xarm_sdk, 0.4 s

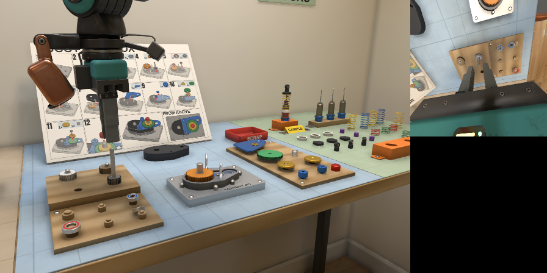R 597 125 911, -1 -1 -100, -94 35 0, 21. Camera 132 411 1044, 64 -73 -26, -75 -66 0
arm.set_servo_cartesian([597.5, 125.0, 911.3, 179.9, -0.6, -110.8])
arm.set_gripper_position(163)

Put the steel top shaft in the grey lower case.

arm.set_servo_cartesian([597.9, 124.9, 908.0, 179.9, -0.4, -110.7])
